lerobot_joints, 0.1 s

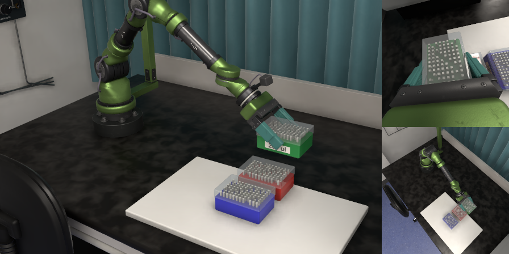R joints 13 37 13 92 -105 2 -84, 636 -24 142, 79 2 -62, 2 -100 0, 88. Camera 1152 -1085 729, -55 71 -43, 80 59 -4
{"j1.pos": 12.5, "j2.pos": 37.0, "j3.pos": 12.6, "j4.pos": 92.3, "j5.pos": -104.8, "j6.pos": 2.1, "j7.pos": -84.4, "grip.pos": 94}

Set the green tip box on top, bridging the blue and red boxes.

{"j1.pos": 15.7, "j2.pos": 36.1, "j3.pos": 8.1, "j4.pos": 91.6, "j5.pos": -104.2, "j6.pos": -6.5, "j7.pos": -82.8, "grip.pos": 80}
